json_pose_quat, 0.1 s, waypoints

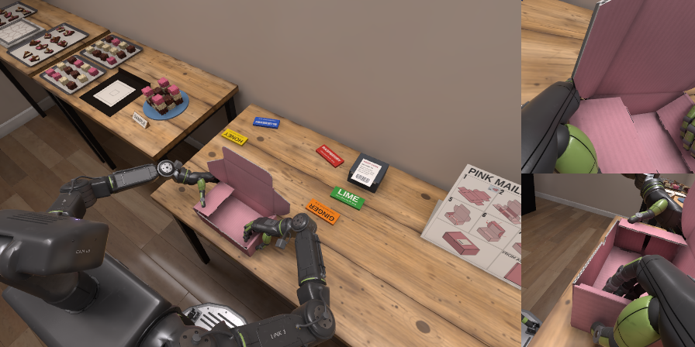R 412 -65 840, -44 25 -86, 10 97 23, 34, tips 15 25 124, 21 72 125, 4 75 125, -12 77 121, -28 74 109. L 496 144 871, -24 -83 -51, -97 21 12, 96, tips 16 27 114, 21 -120 116, 4 -120 117, -13 -121 113, -29 -117 92. Base. Camera 97 -395 1842, 47 38 -80, 55 -83 -8
{"right": {"position": [0.412, -0.065, 0.840], "rotation": [0.228, -0.022, -0.965, -0.125], "gripper": 0.034, "thumb": [0.015, 0.025, 0.124], "index": [0.021, 0.072, 0.125], "middle": [0.004, 0.075, 0.125], "ring": [-0.012, 0.077, 0.121], "little": [-0.028, 0.074, 0.109]}, "left": {"position": [0.496, 0.144, 0.871], "rotation": [0.418, 0.567, -0.656, 0.269], "gripper": 0.096, "thumb": [0.016, 0.027, 0.114], "index": [0.021, -0.120, 0.116], "middle": [0.004, -0.120, 0.117], "ring": [-0.013, -0.121, 0.113], "little": [-0.029, -0.117, 0.092]}, "base": [0.000, 0.000, 0.000]}

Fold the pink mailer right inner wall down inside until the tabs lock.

{"right": {"position": [0.410, -0.066, 0.838], "rotation": [0.244, -0.025, -0.963, -0.109], "gripper": 0.026, "thumb": [0.015, 0.030, 0.123], "index": [0.021, 0.068, 0.125], "middle": [0.004, 0.071, 0.125]}, "left": {"position": [0.496, 0.144, 0.866], "rotation": [0.405, 0.562, -0.665, 0.279], "thumb": [0.004, 0.022, 0.116], "ring": [-0.012, -0.120, 0.114]}, "base": [0.000, 0.000, 0.001]}
